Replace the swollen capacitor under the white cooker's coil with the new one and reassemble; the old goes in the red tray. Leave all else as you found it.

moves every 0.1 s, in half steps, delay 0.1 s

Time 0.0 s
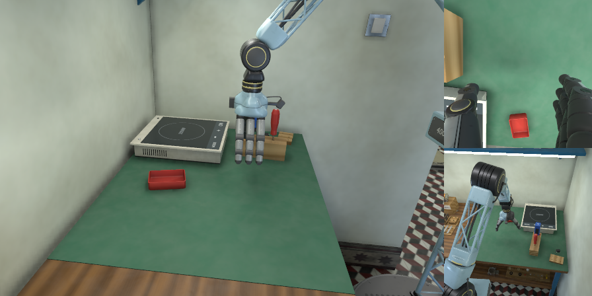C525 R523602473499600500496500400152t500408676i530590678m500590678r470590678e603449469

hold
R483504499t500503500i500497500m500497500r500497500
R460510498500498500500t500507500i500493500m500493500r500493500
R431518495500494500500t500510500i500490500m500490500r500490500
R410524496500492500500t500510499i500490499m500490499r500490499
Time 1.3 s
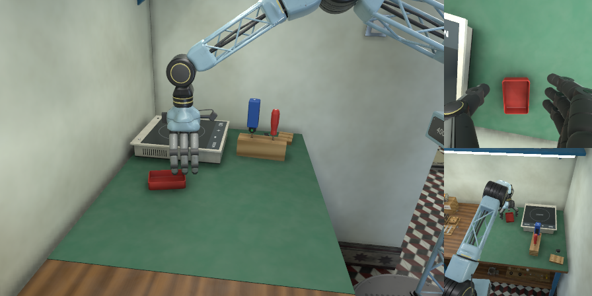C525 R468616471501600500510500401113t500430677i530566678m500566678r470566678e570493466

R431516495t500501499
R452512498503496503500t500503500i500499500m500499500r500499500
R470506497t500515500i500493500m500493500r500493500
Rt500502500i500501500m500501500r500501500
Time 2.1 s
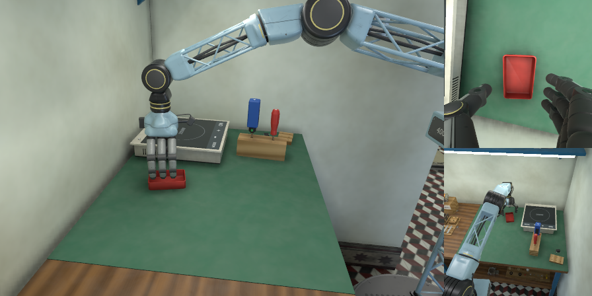C525 R456618470500600501513501401107t500434676i530564678m500564678r470564678e565508463

R510532502497498500500
R511544501
R507542502
R506536500
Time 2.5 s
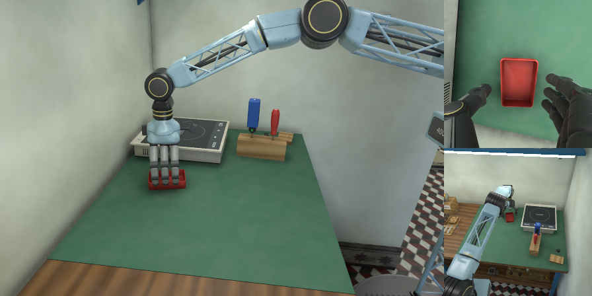C525 R458626470500600499514499401107t500433676i530564678m500564678r470564678e564511464

R503532500
R500522500
R500510500
R500500500
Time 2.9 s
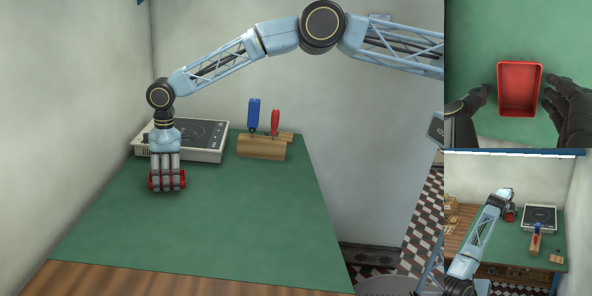C525 R459632470500600499514499401107t500433676i530564678m500564678r470564678e564514464

hold
Rt500502500
R500500500500498500500t500505500i500497500m500497500r500497500
Rt500508500i500493500m500493500r500493500
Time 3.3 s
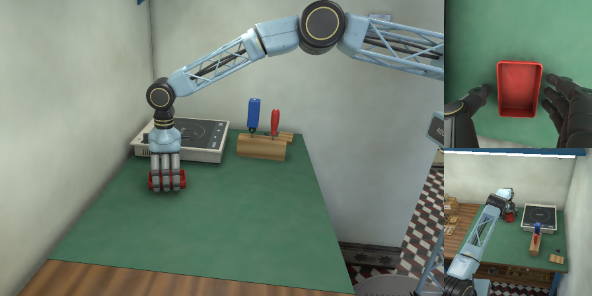C525 R459631470500600499515499401106t500435676i530564678m500564678r470564678e564514464

Rt500511500i500490500m500490500r500490500
Rt500509500i500489500m500489500r500489500
Rt500507500i500489500m500489500r500489500
Rt500505500i500495500m500495500r500495500
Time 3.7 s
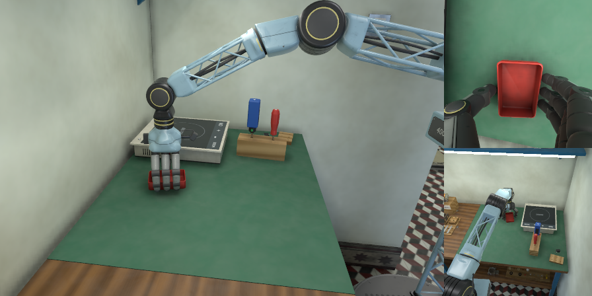C525 R459631470500600499515499401082t500445676i530550678m500550678r470550678e564514464

Rt500505500i500495500m500495500r500495500
Ri500496500m500496500r500496500
Rt500499500
Rt500502500i500499500m500499500r500499500
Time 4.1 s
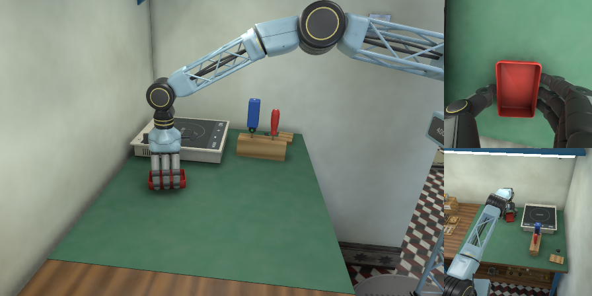C525 R459631470500600499515499401078t500447676i530548678m500548678r470548678e564514464

Rt500506500i500499500m500499500r500499500
hold
Rt500508499i500498499m500498499r500498499
Ri500497499m500497499r500497499
hold
Ri500496500m500496500r500496500
R500498500
R504482496
